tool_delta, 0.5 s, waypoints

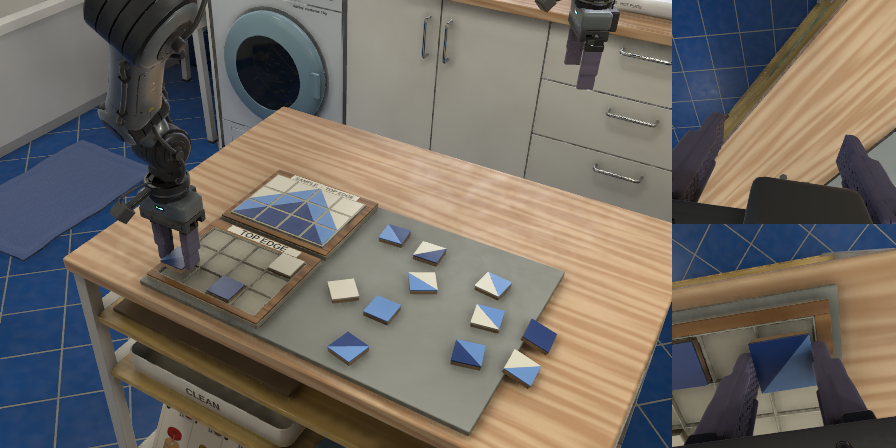R -259 790 999, 1 100 0, -86 1 51, 44. L 442 596 1292, 0 100 0, -4 0 -100, 94. Base. Camera 849, 0 59 81, 100 0 0

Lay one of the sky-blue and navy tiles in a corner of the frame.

R501503502500500502495 L501500500500500500500
